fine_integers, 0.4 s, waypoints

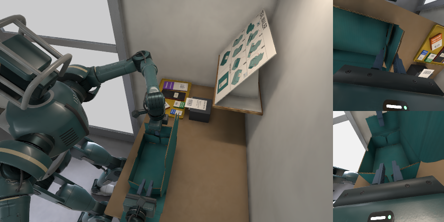R 437 -131 865, 5 97 -25, 100 -5 1, 21. L 445 89 937, 0 16 -99, 4 99 16, 25. Base. Camera 565 -461 1637, -10 69 -72, 99 15 0
43697,-13076,86545,-14311,-13739,-11250,2094,44452,8918,93701,-668,-31296,-2455,2549,0,0,0

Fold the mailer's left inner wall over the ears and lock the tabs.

43671,-12965,85883,-14381,-13738,-11141,2260,44599,11806,95053,-668,-31389,-456,5049,-4,3,0
